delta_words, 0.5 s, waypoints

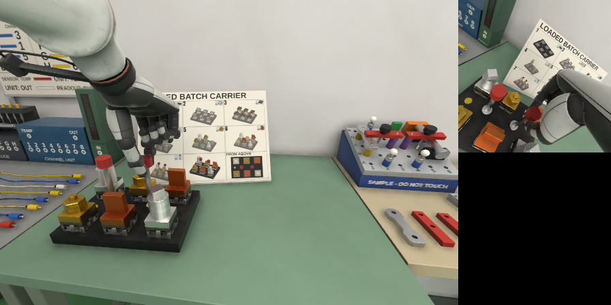R -185 203 422, 0 100 2, 10 -2 99, 13, tips 19 42 176, 24 90 178, 9 63 98, -14 59 88, -31 58 79. Base. Camera 1180, 0 40 92, 100 1 0

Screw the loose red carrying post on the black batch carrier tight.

R left 1 tipaway 0 open 4t491498500i510502500m500500500r500500500l501500499 B500500500
